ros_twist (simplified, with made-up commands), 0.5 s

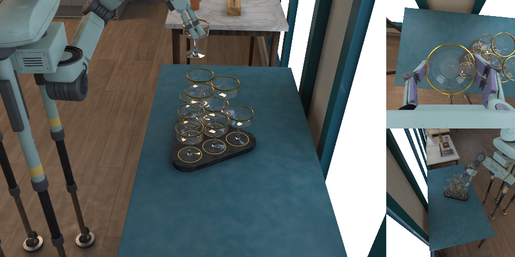R 662 160 360, 49 0 -87, 0 -100 0, 90. Base. Camera 575 -1188 933, 4 80 -60, 100 -5 1

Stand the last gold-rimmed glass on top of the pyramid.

twist: {linear: {x: 0.037, y: -0.221, z: 0.066}, angular: {x: 0.00, y: 0.00, z: -0.31}}
gripper: {position: 0.085}
cmd_vel: {linear: {x: 0.000, y: 0.000}, angular: {z: 0.000}}
